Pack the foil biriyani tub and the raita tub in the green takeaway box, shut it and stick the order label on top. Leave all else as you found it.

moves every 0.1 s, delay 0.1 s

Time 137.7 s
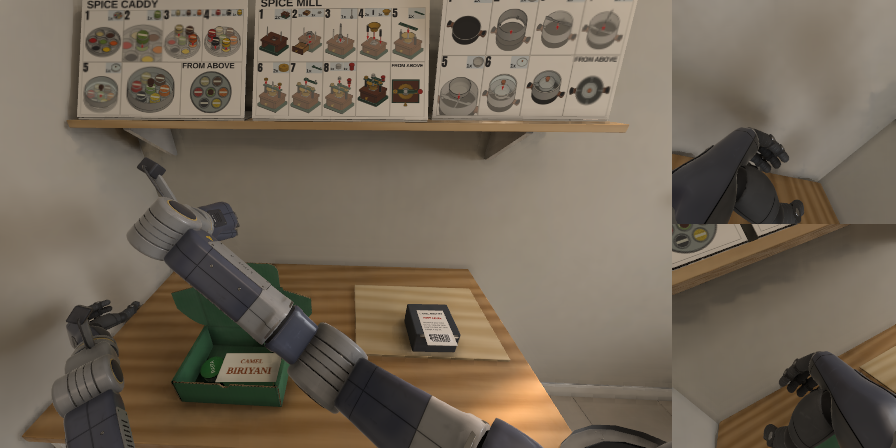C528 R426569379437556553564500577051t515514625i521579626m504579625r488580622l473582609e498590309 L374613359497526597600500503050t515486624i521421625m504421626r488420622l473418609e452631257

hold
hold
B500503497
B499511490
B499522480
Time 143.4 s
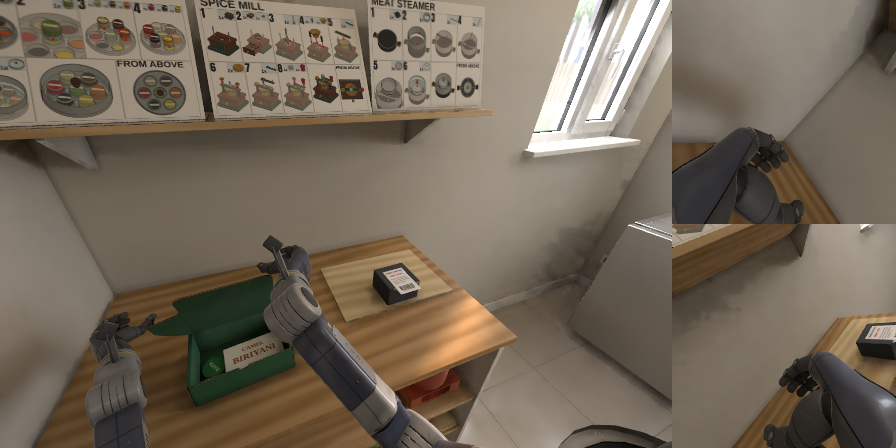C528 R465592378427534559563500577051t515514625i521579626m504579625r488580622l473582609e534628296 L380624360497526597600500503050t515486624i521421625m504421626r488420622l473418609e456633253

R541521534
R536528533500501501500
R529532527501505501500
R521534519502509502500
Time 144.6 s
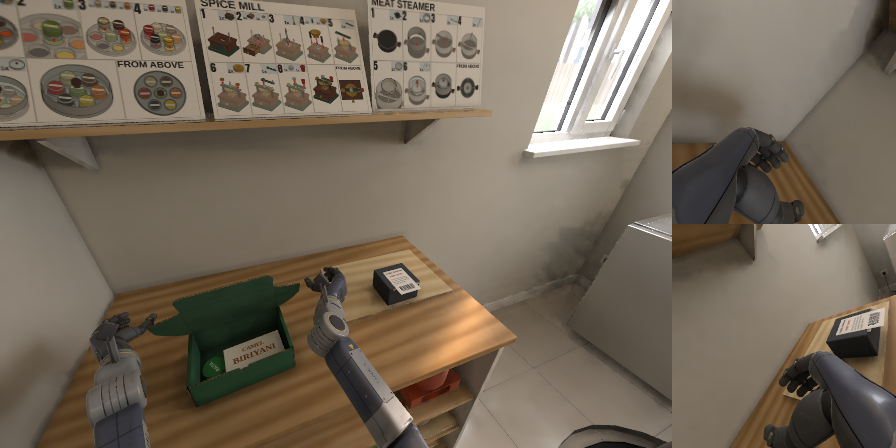C528 R486624399440526576579500562051t515514625i521579626m504579625r488580622l473582609e540636284 L380624360497526597600500503051t515486625i521421625m504421626r488420622l473418609e456633253

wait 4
L500499499
hold
hold
R504494494501499498500t500504500i500496500m500496500r500495500l500497500 L497500495
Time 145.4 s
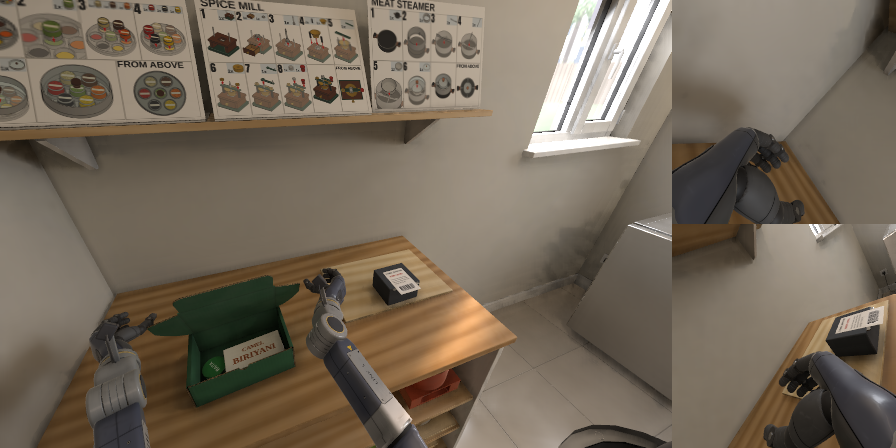C528 R486624399440526576579501562051t515514625i521579626m504579625r488580622l473582609e540636284 L380624360497526597600500503050t515486625i521421625m504421626r488420622l473418609e456633253

R509487489501498496500t500511500i500495500m500495500l500490500 L493500491501501501500
R511480482501494491500t500506500i500495500m500495500r500494500 L491501486501505504500
R509474477501490486500t500504500i500494500m500495500r500494500l500497500 L491503482500509505500
R502472475501488482500t500503500i500494500m500495500l500498500 L495505480500511506500
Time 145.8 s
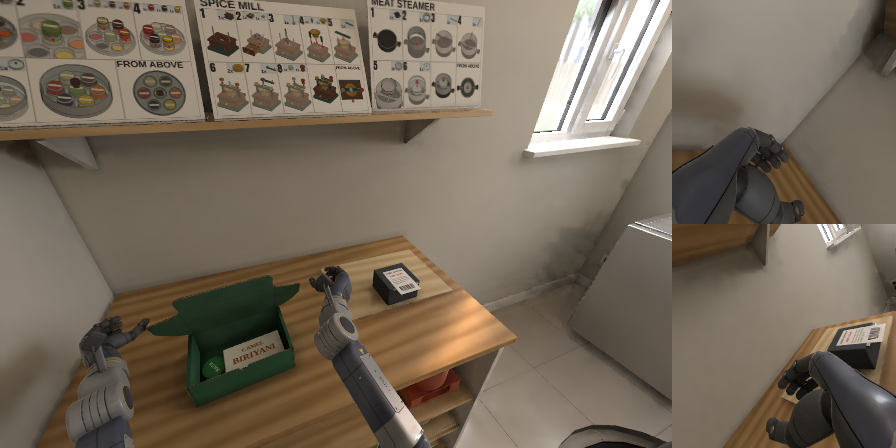C528 R489618393438531572574492567038t515521625i521574626m504574625r488574622l472573609e542637280 L377625356501525597600504498050t515486625i521421625m504421626r488420622l473418609e452635249

R496473476502487480500t500504499i500498500m500499500 L500506481501513508500
R489474477502486480500t500500499i500499500m500499500 L506507482502515508500
R484474477502486480500t500506499i500496499m500498500 L511508482501515508500
R479472476502486479500t500499500i500499500m500499500 L516507483501515508500
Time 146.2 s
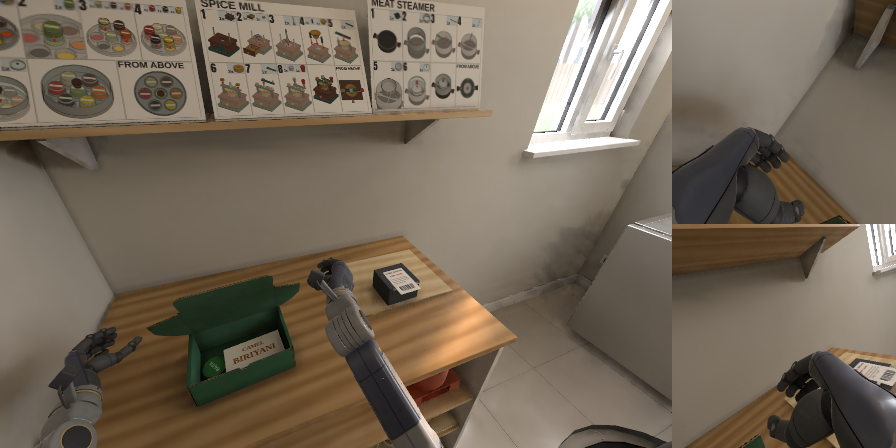C528 R485605381437550559550468581031t515524624i521570625m504570625r488570622l473572610e546637282 L379628347520526594596516475050t515486625i521420625m504421626r488420622l473418609e442640233

R474472475502485478500t500505500i500497500m500499500e500487531 L520507485502515508500
R470473475502484477500t500498501i500501500 L523506487502516509500
R468475476502485477500 L525506488502516509500
R465477476502485477500 L525506490502516509500
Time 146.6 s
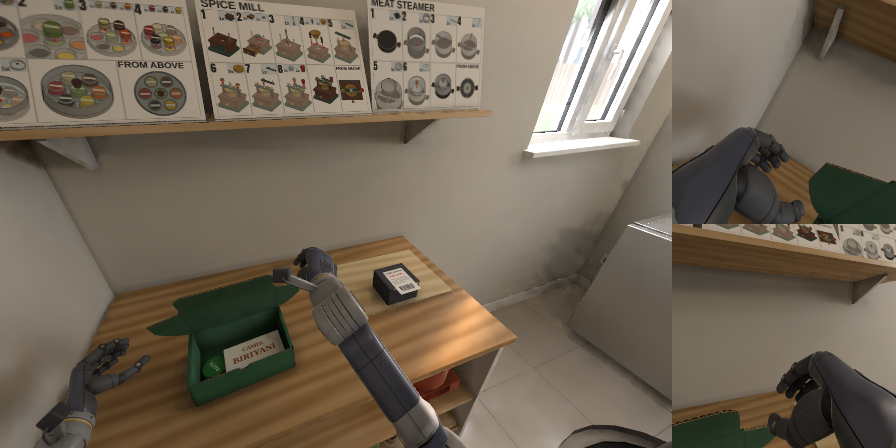C528 R475596371444567549522455587028t515526624i521568625m504569625r488570622l473572610e545632292 L388631342536528589586527457050t515486625i521420625m504421626r488420622l473418609e442640228

R463480478502485478500 L526505492502516509500
R461485479502485478500 L527505494501516509500
R459490480501485478500 L528505496501515509500
R456493481501486480500e473467525 L528504499501513508500
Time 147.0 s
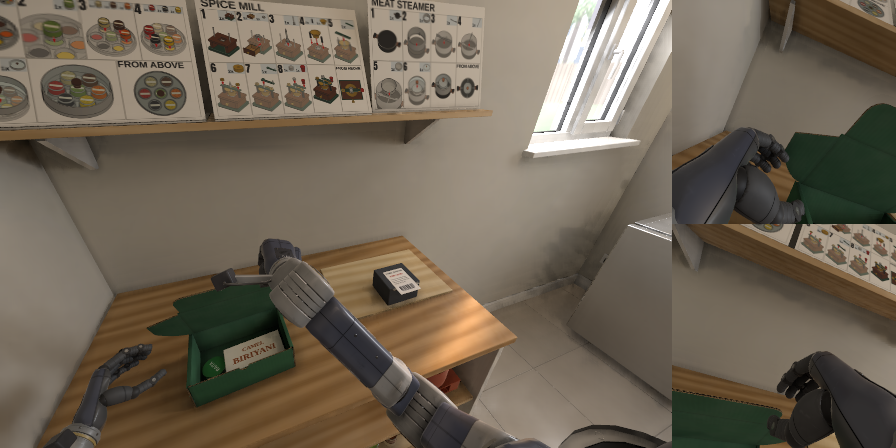C528 R456589360463584539480452585030t515524625i521569625m504569625r488570622l473572610e533616311 L402634338553533578567540437050t515486625i521420625m504421626r488420622l473418609e443641226

R455496481501489484500e472470517 L527504500501510505500
R462498484501493490500e474478508 L523503500500506503500
R473499488501496496500 L517501500500503502500
R486499492 L510500500
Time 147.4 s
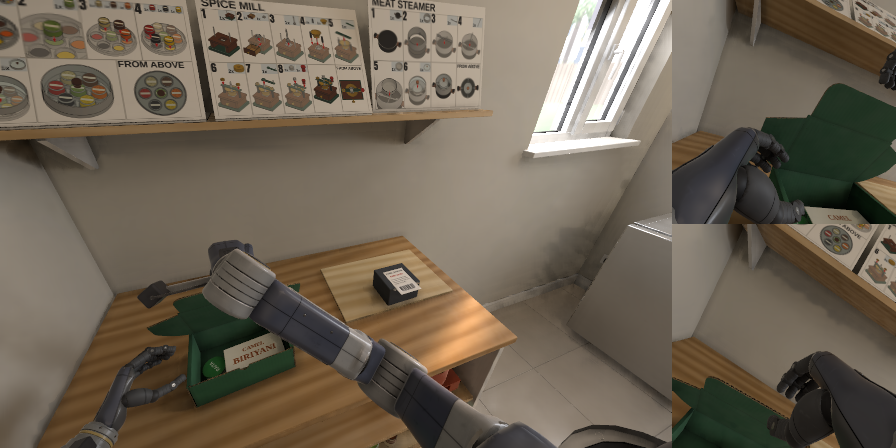C528 R441588354473589536463456581030t515524625i521569625m504569625r488570622l473572610e524607315 L411636338559536572558544431050t515486625i521420625m504421626r488420622l473418609e445641225

R496499497
L502499499
R501500500500500500500
R501499499
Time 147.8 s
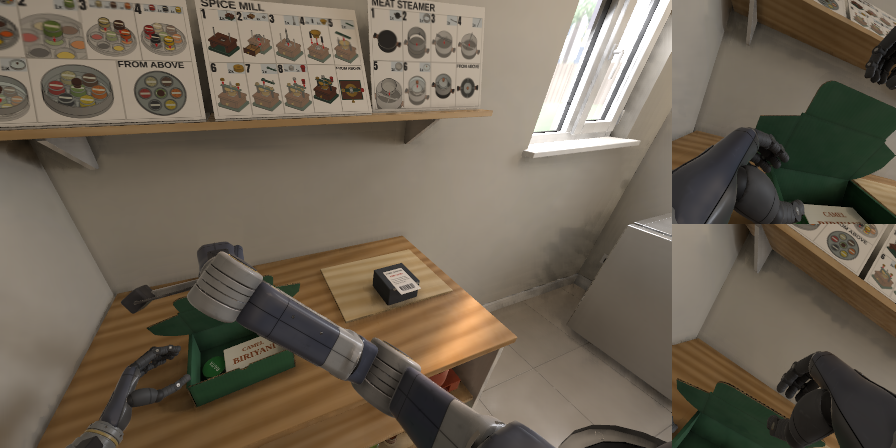C528 R438588353473589536462455581030t515524625i521569625m504569625r488570622l473572610e521606315 L413636338559536572557544431050t515486625i521420625m504421626r488420622l473418609e445641224

hold
R501501500 L500501499
R500505502 L501504499
R499511504 L501508500
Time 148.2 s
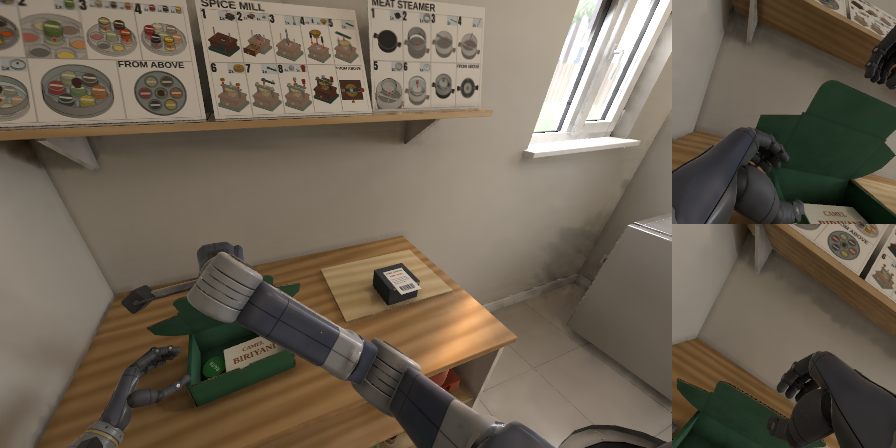C528 R438589353473589536462456581030t515524625i521569625m504569625r488570622l473572610e522606315 L413637338559536572557544431050t515486625i521420625m504421626r488420622l473418609e445641224

R498515506 L501512500
R498517506501500501500 L500511499500501500500
R498516506t500502500m500499500r500498500l500499500 L500508499
R498513505t500510500i500492500m500491500r500490500l500491500 L501505499t498501499
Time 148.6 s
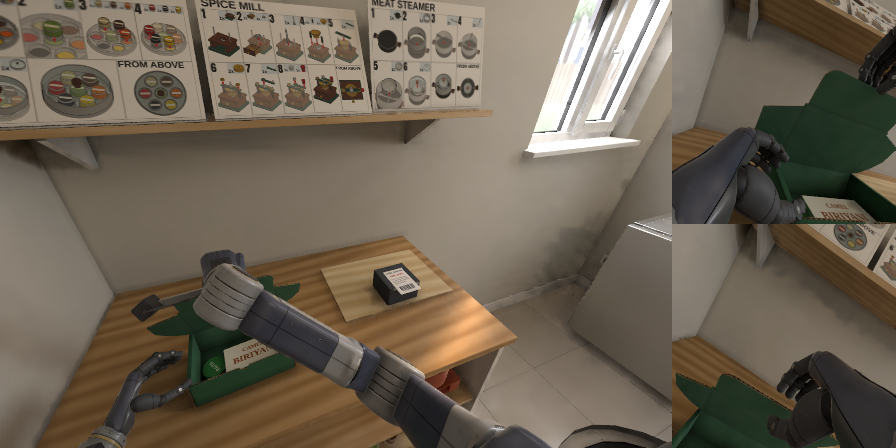C528 R436595356473589537462455581030t515524625i521569625m504569625r488570622l473572610e523609314 L413641338560535572557544431049t518484625i521420625m504421626r488420622l473418609e445641224

R499508503t500512500i500489500m500488500r500488500l500488500 Lt495502499
R500504502t500506500i500489500m500492500r500494499l500492500 Lt494503499
Rt500505500i500495500m500495500r500495499l500495500 L501502500t493504500
Rt500503499i500499500m500499500 Lt492504500
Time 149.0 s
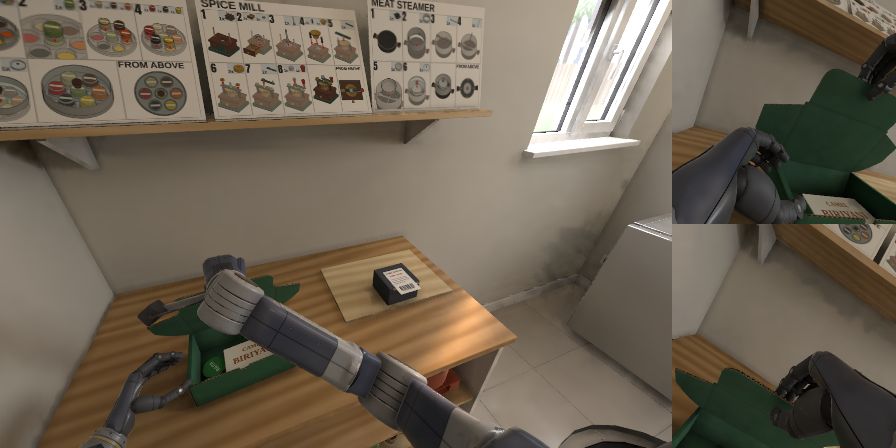C528 R436599358473589537462455581010t515534625i521558625m504559625r488560622l472561610e524611313 L413642338560535572557544431048t519483624i521420625m504421626r488420622l473418609e445641225

Rt500508497i500498499m500497499r500494500l500494500 Lt491505500
Rt500505500i500495500m500495500l500494500
Ri500496500m500495500r500495500l500494499 Lt490505500
Rt500496501i500496500m500495500r500501500 Lt490506500
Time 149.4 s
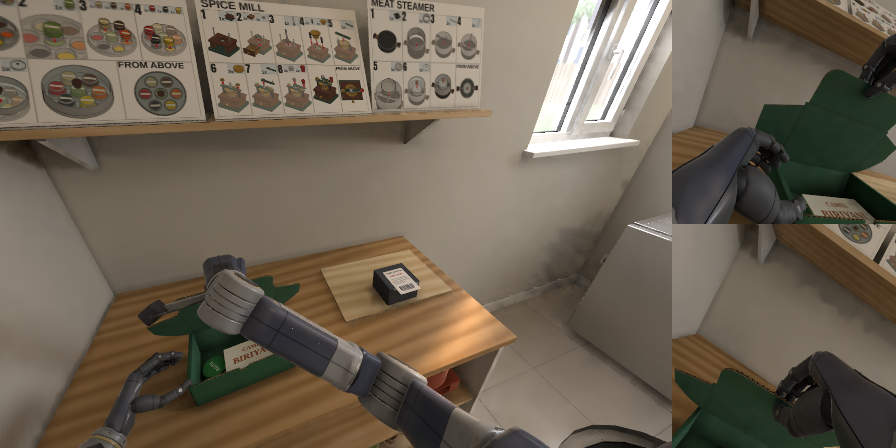C528 R436598358473589537462455581001t515539625i521555626m504555626r487555622l472554610e524611313 L412641338560535572557544431048t518484624i521420625m504421626r488420622l473418609e445641225

Rt500502499i500499499m500499499r500499500l500497500 Lt489506500
Rt501509497i500498499
Rt501514495i500496498m500500499r500498499 Lt488507499
Rt501514495i499495498m500498499r500498499l501498499
